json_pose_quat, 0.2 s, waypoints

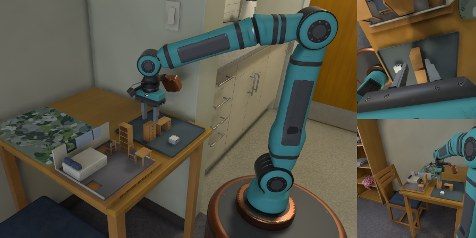R 454 344 855, 0 0 -100, 98 21 0, 44. Camera -316 978 1395, 61 -63 -48, -70 -72 5
{"arm": {"position": [0.454, 0.344, 0.855], "rotation": [0.001, 0.629, 0.777, -0.002], "gripper": 0.044}}

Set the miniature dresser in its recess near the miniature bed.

{"arm": {"position": [0.455, 0.346, 0.820], "rotation": [0.002, 0.633, 0.774, 0.000]}}
